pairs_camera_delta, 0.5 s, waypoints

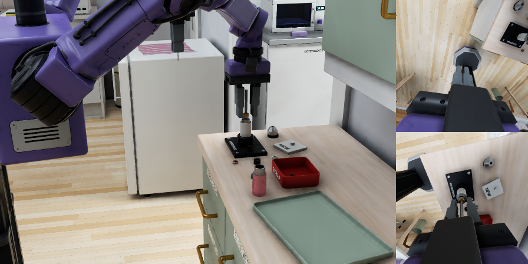R 116 -50 1138, 2 93 36, 98 -8 15, 24. L -54 -227 1276, 2 93 36, 29 34 -89, 5. Base. Camera 467, -2 -93 -36

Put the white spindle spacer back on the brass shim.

R: position x=+0 y=-28 z=-11 | L: position x=+0 y=+0 z=+0 grip=-5 | base forward=+0 left=+0 turn_left=+0.0
